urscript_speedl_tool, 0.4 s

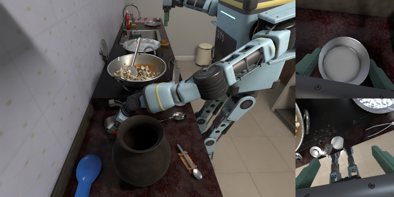R 112 248 1062, -1 100 -1, 16 1 99, 108. L -180 612 567, -62 78 10, 16 0 99, 93. Base. Camera 1453, -1 62 78, 100 1 0

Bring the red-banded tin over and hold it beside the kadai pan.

speedl(in_tool([0.000, 0.000, 0.000, 0.00, 0.00, 0.00]), a=5) # right
rq_move(5) # right
speedl(in_tool([0.010, 0.003, -0.040, 0.00, 0.00, 0.00]), a=5) # left
rq_move(54) # left
set_base([0.000, 0.000, 0.000])
